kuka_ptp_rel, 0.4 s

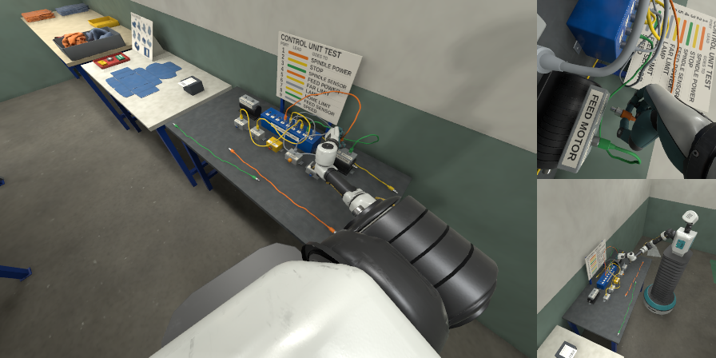R joints 0 39 70 -44 -50 27, 389 -682 144, -21 -90 -37, 96 -25 8, 4, tips 20 33 106, 19 58 106, 6 45 62, -11 44 56, -23 43 51. Torso joints 438. Base. Head -33 55. Camera 51 -45 730, 48 -31 -82, -54 -84 0

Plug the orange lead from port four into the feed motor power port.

PTP_REL {A1 3.06, A2 -1.77, A3 -2.93, A4 1.44, A5 -1.14, A6 -7.70}
GRIP(0.3)
SET_thumb({thumb_x -0.8, thumb_y 1.2, thumb_z -0.5})
SET_ring({ring_x 0.2, ring_y -1.1, ring_z 0.0})
SET_little({little_x 0.6, little_y -1.0, little_z 0.0})
